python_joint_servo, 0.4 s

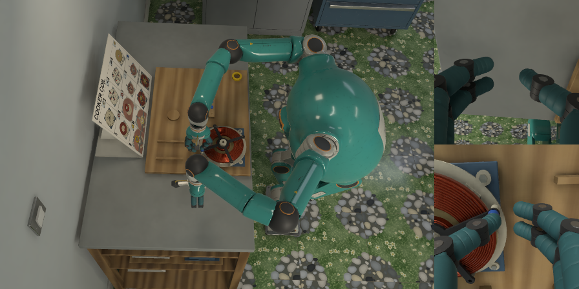R joints 124 19 -82 70 99 -86 72, 491 123 70, -1 1 -100, 100 8 -1, 12, tips 0 -14 144, 12 15 147, -12 14 147. L joints 132 97 -100 106 -72 87 -49, 471 368 145, -1 0 -100, 12 -99 0, 26, tips 0 22 145, 12 -21 146, -12 -21 146. Torso joints 382. Base. Camera 410 985 1552, 0 -51 -86, -100 -8 4
right.servo_j([2.162, 0.336, -1.423, 1.229, 1.734, -1.493, 1.264])
right.gripper.move(0.012)
right.move_thumb(0.000, -0.014, 0.144)
right.move_index(0.012, 0.015, 0.147)
right.move_middle(-0.012, 0.014, 0.147)
left.servo_j([2.306, 1.690, -1.745, 1.857, -1.261, 1.513, -0.847])
left.gripper.move(0.026)
left.move_thumb(0.000, 0.022, 0.145)
left.move_index(0.012, -0.021, 0.146)
left.move_middle(-0.012, -0.021, 0.146)
torso.move(0.382)
base.move(0.000, 0.000, 0.000)

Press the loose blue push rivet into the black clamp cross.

right.servo_j([2.173, 0.342, -1.414, 1.233, 1.737, -1.506, 1.267])
right.gripper.move(0.016)
right.move_thumb(0.000, -0.019, 0.147)
right.move_middle(-0.012, 0.015, 0.147)
left.servo_j([2.308, 1.691, -1.744, 1.858, -1.260, 1.516, -0.847])
left.gripper.move(0.025)
